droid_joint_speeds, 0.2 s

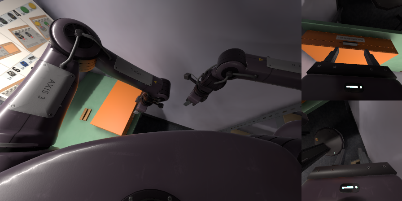R joints 106 73 -115 133 -72 -5 102, 360 -246 209, 10 11 -99, 72 -69 0, 40. L joints 100 -12 -128 95 -77 1 80, 399 43 123, 20 42 -89, -91 40 -1, 81. Torso joints 801. Base. Head -6 62. Camera 119 -11 712, 47 -4 -88, -10 -99 0

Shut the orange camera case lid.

[0.00, 0.00, 0.00, 0.00, -0.01, 0.01, 0.01, 0.64, 0.40, 0.81, 0.15, 0.84, 0.24, 0.03, 0.24, 0.26, -0.002, 0.000, 0.000, 0.00, 0.00, 0.00]
